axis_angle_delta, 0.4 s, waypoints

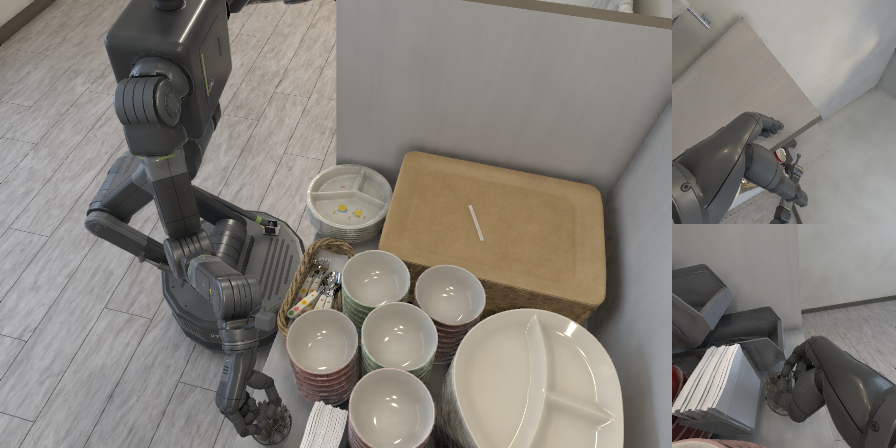R 344 -705 102, 61 -33 -72, -49 -87 -2, 0, tips 18 36 107, 19 52 108, 6 43 71, -10 40 63, -22 39 57. L 344 53 443, -38 -92 6, -93 37 -4, 96, tips 15 12 123, 21 -106 124, 4 -106 125, -13 -107 122, -28 -104 102. Camera 492 -954 983, -8 61 -78, 99 13 0

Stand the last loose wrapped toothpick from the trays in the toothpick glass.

right position: 0.0 0.0 0.0; gripper: 1.0; thumb: 0.0 -0.7 0.0; index: -0.1 1.2 0.0; middle: 0.0 0.0 0.2; ring: 0.0 0.0 0.2; little: 0.0 0.0 0.2
